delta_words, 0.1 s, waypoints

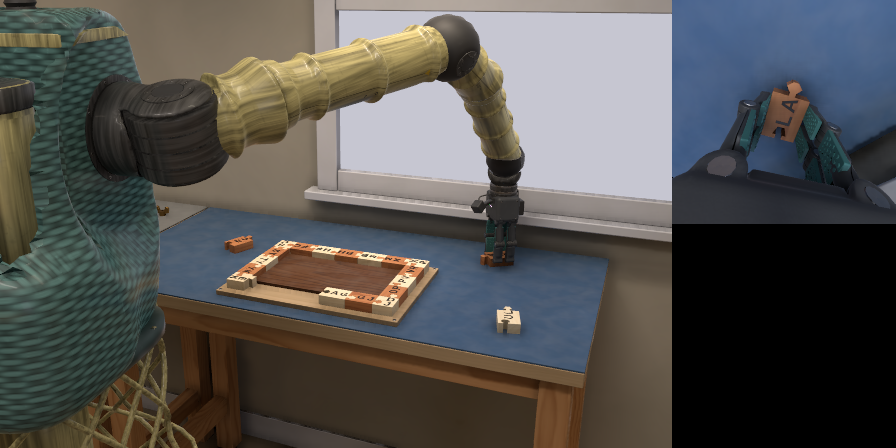R 388 647 1660, 0 100 0, -16 0 99, 43. Base. Camera 678, 0 33 95, 100 1 0

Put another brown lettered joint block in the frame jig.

R left 1 up 17 tipaway 0 close 9 B500500500
